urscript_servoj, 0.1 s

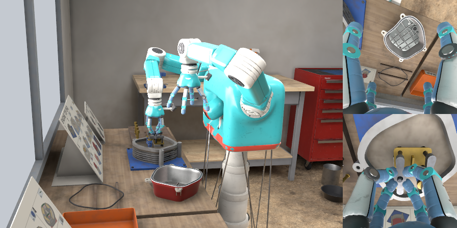R joints 102 39 -92 109 102 -71 42, 379 -64 946, -2 1 -100, 70 71 -1, 15, tips 0 -13 123, 14 0 123, 0 15 122, -13 0 123. L joints 115 81 -76 129 -53 93 -132, 299 240 1139, -1 1 -100, -90 43 1, 126, tips 0 73 123, 73 0 123, 0 -73 123, -73 0 123. Torso joints 428. Base. Camera 600 1528 1469, -18 -95 -26, -98 17 3
servoj([1.7853, 0.6724, -1.6030, 1.9054, 1.7782, -1.2418, 0.7365]) # right
rq_move(225) # right
set_thumb([0.000, -0.013, 0.123]) # right
set_index([0.014, 0.000, 0.123]) # right
set_middle([0.000, 0.015, 0.122]) # right
set_ring([-0.013, 0.000, 0.123]) # right
servoj([2.0145, 1.4117, -1.3320, 2.2435, -0.9252, 1.6307, -2.3067]) # left
rq_move(0) # left
set_thumb([0.000, 0.073, 0.123]) # left
set_index([0.073, 0.000, 0.123]) # left
set_middle([0.000, -0.073, 0.123]) # left
set_ring([-0.073, 0.000, 0.123]) # left
set_torso([0.428])
set_base([0.000, 0.000, 0.0000])

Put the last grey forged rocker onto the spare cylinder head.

servoj([1.7801, 0.6687, -1.6066, 1.9063, 1.7708, -1.2371, 0.7402]) # right
rq_move(255) # right
set_thumb([0.000, -0.004, 0.118]) # right
set_index([0.000, 0.000, 0.115]) # right
set_middle([0.000, 0.001, 0.115]) # right
set_ring([0.000, 0.000, 0.115]) # right
servoj([2.0145, 1.4126, -1.3318, 2.2442, -0.9250, 1.6307, -2.3069]) # left
set_base([0.000, 0.000, -0.0002])
